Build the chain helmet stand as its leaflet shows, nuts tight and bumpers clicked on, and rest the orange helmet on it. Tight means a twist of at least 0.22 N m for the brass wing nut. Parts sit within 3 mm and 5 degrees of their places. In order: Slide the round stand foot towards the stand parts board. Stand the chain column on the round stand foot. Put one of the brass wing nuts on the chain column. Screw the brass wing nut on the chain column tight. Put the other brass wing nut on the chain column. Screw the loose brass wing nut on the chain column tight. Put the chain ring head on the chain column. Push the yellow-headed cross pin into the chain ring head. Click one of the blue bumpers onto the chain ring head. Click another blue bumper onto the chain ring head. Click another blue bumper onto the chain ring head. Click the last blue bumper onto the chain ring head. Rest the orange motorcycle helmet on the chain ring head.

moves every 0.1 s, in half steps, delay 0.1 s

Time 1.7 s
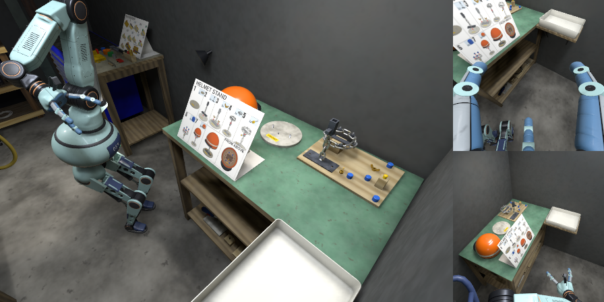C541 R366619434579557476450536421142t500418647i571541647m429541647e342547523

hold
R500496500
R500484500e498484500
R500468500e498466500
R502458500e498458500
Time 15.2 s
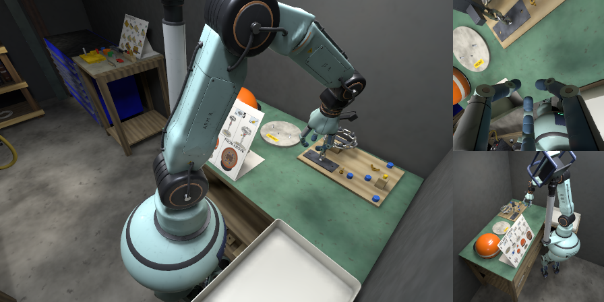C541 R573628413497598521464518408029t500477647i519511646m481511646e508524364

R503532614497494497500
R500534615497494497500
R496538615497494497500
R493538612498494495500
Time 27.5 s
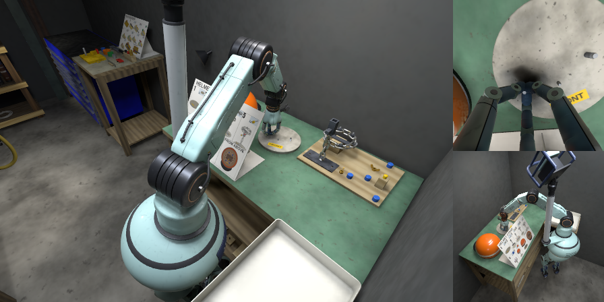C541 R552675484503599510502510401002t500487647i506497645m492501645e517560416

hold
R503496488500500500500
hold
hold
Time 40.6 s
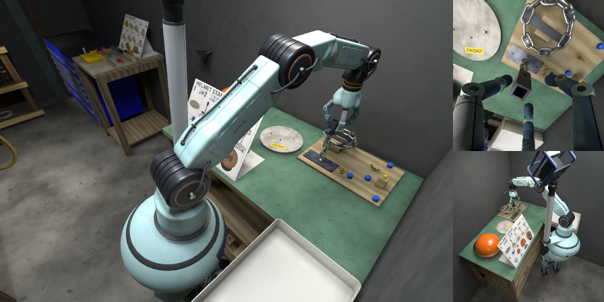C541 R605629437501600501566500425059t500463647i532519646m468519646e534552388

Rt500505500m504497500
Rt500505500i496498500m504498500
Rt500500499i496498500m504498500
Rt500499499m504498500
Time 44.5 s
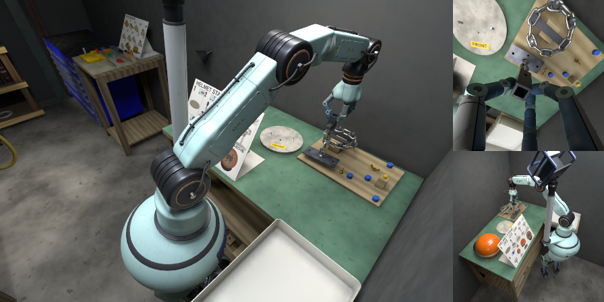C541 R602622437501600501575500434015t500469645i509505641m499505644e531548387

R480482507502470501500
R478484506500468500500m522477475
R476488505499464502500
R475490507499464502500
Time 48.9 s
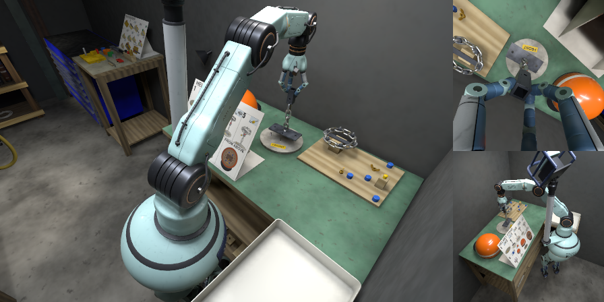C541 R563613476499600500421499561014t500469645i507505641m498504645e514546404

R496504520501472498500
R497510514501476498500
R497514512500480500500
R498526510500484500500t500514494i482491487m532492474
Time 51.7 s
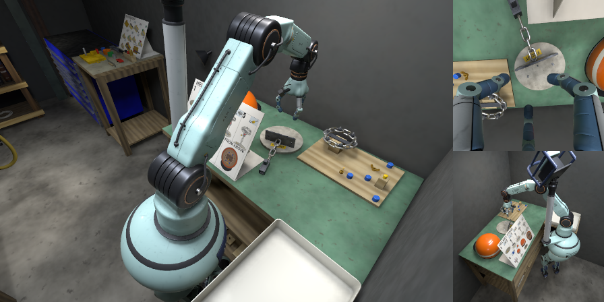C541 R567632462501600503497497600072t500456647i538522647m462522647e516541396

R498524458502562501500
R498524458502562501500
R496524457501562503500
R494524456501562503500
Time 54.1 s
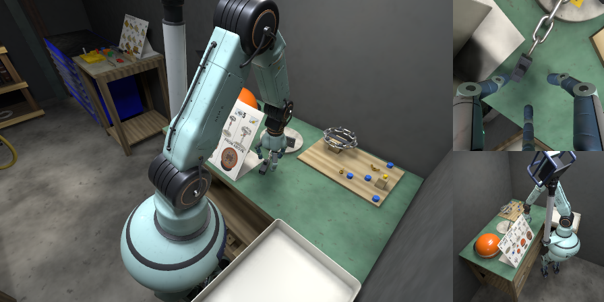C541 R543664424503600506587500451072t500456647i538522647m462522647e510530382

R493504501
hold
hold
hold
R501512503
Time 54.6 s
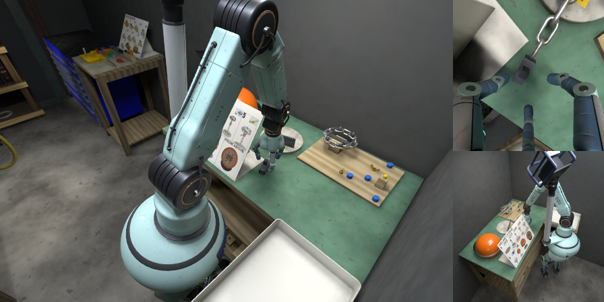C541 R542664424503600506587500451072t500456647i538522647m462522647e510530382

R500524504
R500528504
R501526503
R501526503
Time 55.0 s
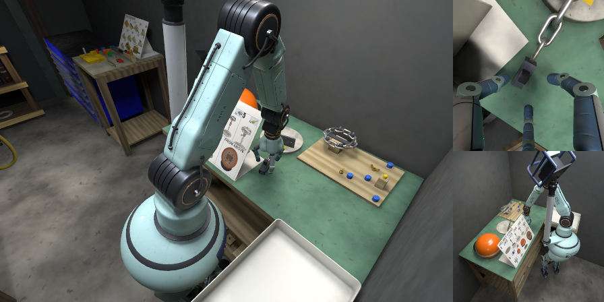C541 R542669425503600506587500451072t500456647i538522647m462522647e513533385

R500526500
R500526500
R500526500
R500520500
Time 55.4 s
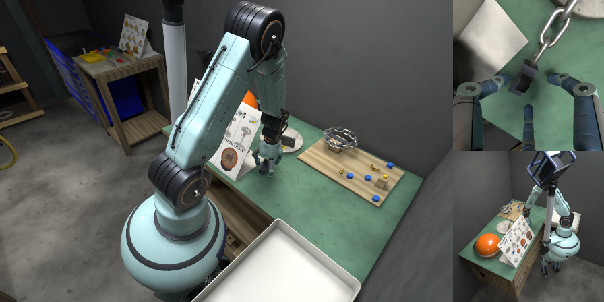C541 R542675425503600506587500451072t500456647i538522647m462522647e516537389

R500514500
hold
hold
R500500500
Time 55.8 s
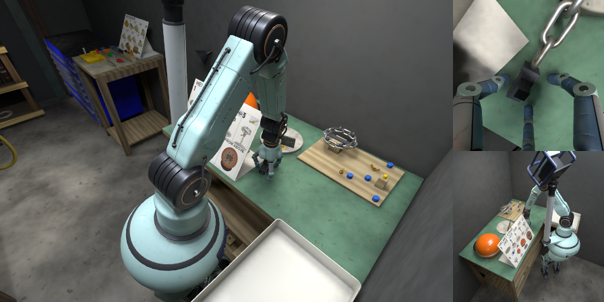C541 R542678425503600506587500451072t500456647i538522647m462522647e517538390

hold
Rt500505500i496497500m504497500
hold
Rt500505500i496497500m504498500
Rt500505500i495498500m505498500
Rt500505500i495498500m505498500
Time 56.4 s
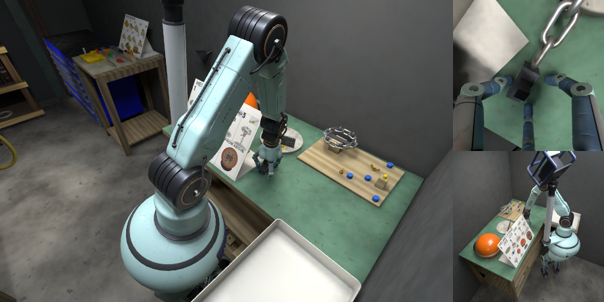C541 R542678425503600506587500451061t500462647i533519647m467519647e517538390

Rt500506500i495498500m504497500
Rt500500499i495497500m504497500
Ri496497500m504497500
Rt500499500i496497500m504498500
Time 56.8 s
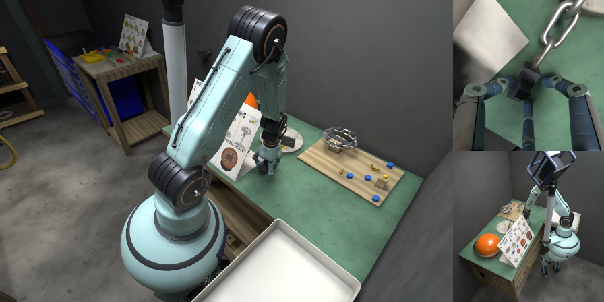C541 R542678425503600506587500451051t500463646i527516647m472516647e517538390

Ri495497500m504498500
Ri495498500m504498500
Ri495498500m504498500
Ri495497500m504498500
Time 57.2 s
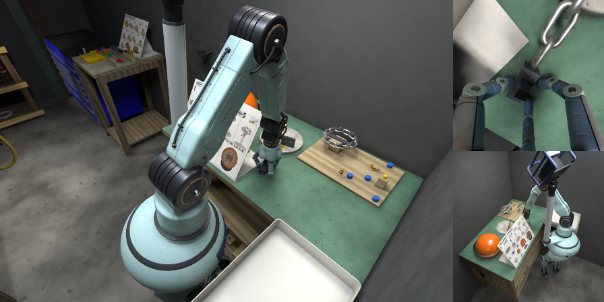C541 R542678425503600506587500451044t500463647i522513647m476514647e517538390

Ri496497500m504498500
Ri495497500m504497500
Ri495497500m504497500
Ri495497500m504497500
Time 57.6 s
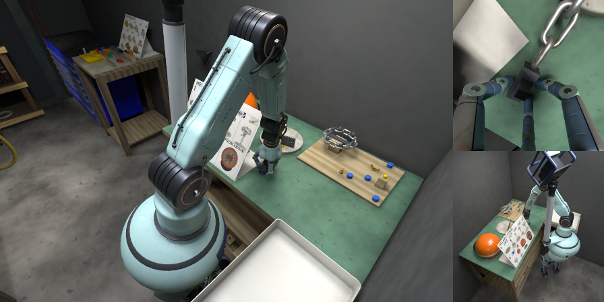C541 R542678425503600506587500451036t500463647i517510647m481511647e517538390

Ri495497500m505498500
Ri495497500m505498500
Ri495497500m505498500
Ri495497500m505497500
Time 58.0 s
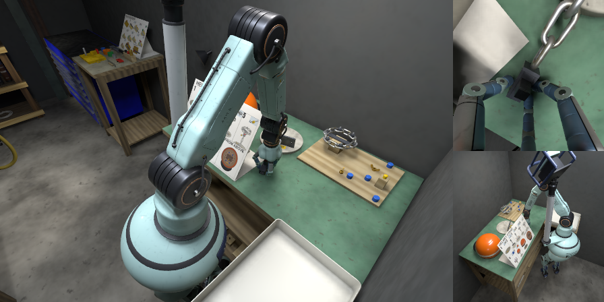C541 R542678425503600506587500451028t500463647i511506647m486508647e517538390

Ri495497500m505497500
Ri495497500m505497500
Ri495497500m505497500
Ri496498499m505497499
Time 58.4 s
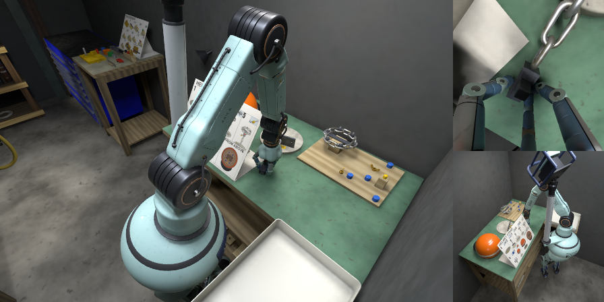C541 R542678425503600506587500451020t500463647i506504648m491505647e517538390

Rt500502499m502499499
Rt500507498i491495494m507496495
Rt500512497i486492490m513493491
Rt500515496i482490487m516491489
hold
Rm516492490
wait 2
R501496498
R503492499
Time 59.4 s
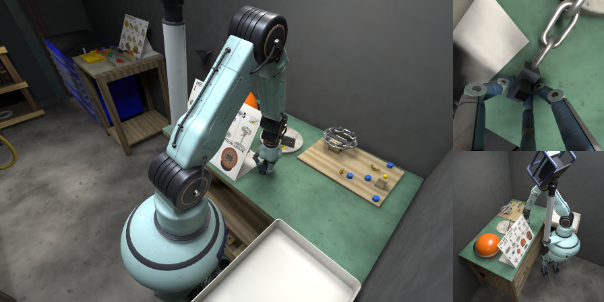C541 R542678425503600506587500451015t500466646i505502647m494503646e517538389

R503484499502498501500
R504478500503496499500
R506472500503496499500
R508466501503496499500
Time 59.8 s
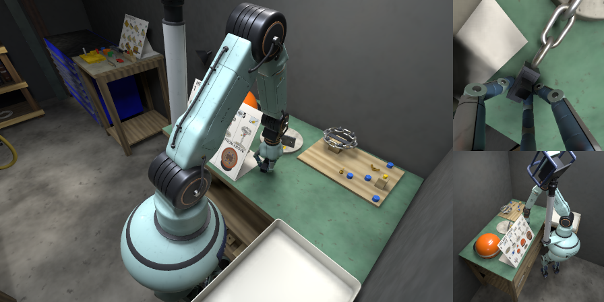C541 R543673425503600508588501453015t500466646i504503647m494503646e515535387

R513460501503496499500
R512460503503494499500
R511460505503494497500
R513460505503496497500
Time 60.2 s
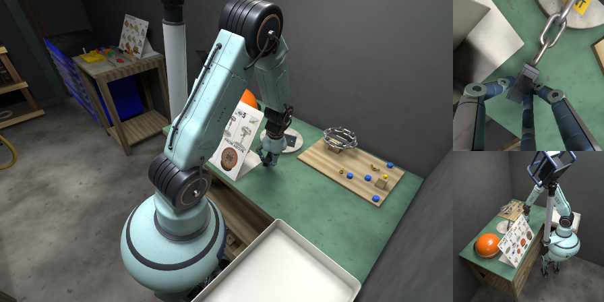C541 R546665426505599510590500457015t500466647i504503647m494503646e511531382

R514460508503496499500
R513460510504496500500
R512462512504496500500
R512462514503496499500
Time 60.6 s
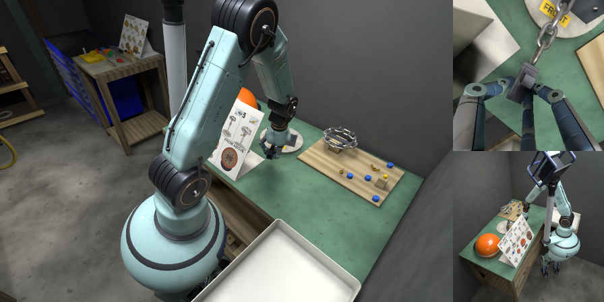C541 R548656428505599513591501459015t500466647i504503647m494503646e508528378

R510462517503498497500
R511464520
R512466518504500500500
R510472517
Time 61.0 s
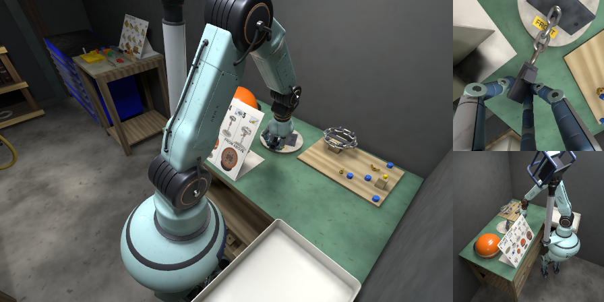C541 R551648432506599515592500460015t500466647i504502647m494503646e505526376

R507478514503500499500
R506482511
R503486508
R502492505
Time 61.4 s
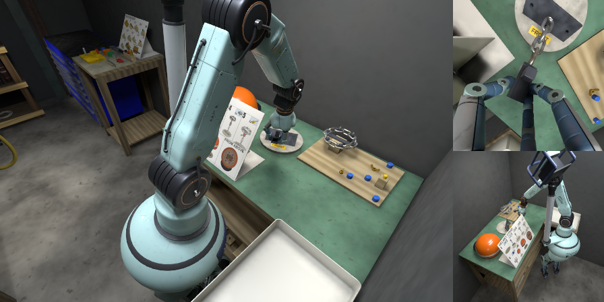C541 R552644435507599516592500460015t500466647i504503647m494503646e504525376

R501496503503500499500
hold
hold
hold
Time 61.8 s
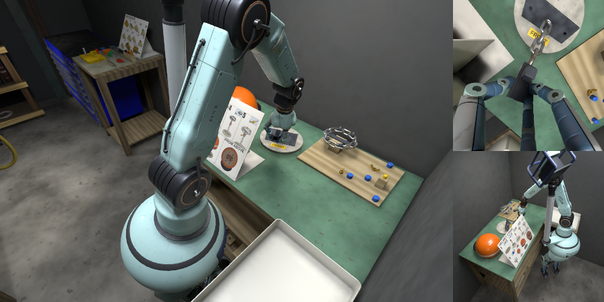C541 R552644435507598517592500460015t500466647i504503647m494503646e504525376

R502496501
R502494505
R505490509
R507488514
R509484519503500499500
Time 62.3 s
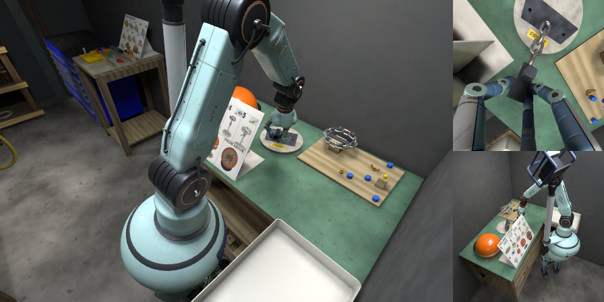C541 R553642436507598517592500460015t500466647i504502647m494503646e504525376

R512480524
R514478529503500499500
R515478532504500500500
R516480530505500498500
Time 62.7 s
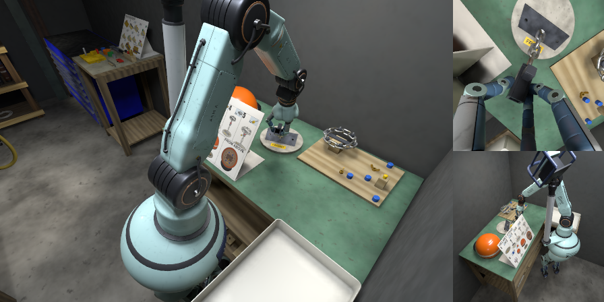C541 R555638442507598519592501461015t500466646i504503647m494503646e504526377

R515482528
R512486522
R510490517
R506492511503500499500
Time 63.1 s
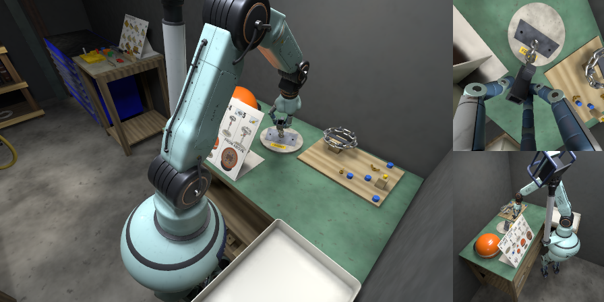C541 R557634447508598520592501461015t500466647i504502647m494503646e505527379

R503496508
hold
hold
hold
